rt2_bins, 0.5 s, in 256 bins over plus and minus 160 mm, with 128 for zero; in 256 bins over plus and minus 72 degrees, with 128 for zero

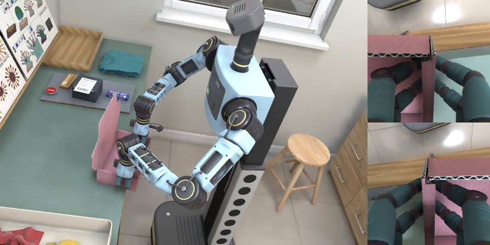R 355 -96 828, 0 0 -100, 28 96 0, 4, tips 19 -9 131, 19 11 131, -19 11 131, -19 -9 131. L 423 136 828, 0 0 -100, 28 96 0, 4, tips 18 10 130, 19 -10 131, -19 -10 130, -19 10 130. Base. Camera 505 1050 1960, -21 -74 -64, -98 12 18

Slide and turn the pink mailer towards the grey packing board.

0 134 126 134 128 128 131 255 128 129 127 128 126 126 128 125 126 128 131 126 129 127 133 128 127 131 255 128 127 127 128 130 127 128 130 127 128 127 128 128 128 128
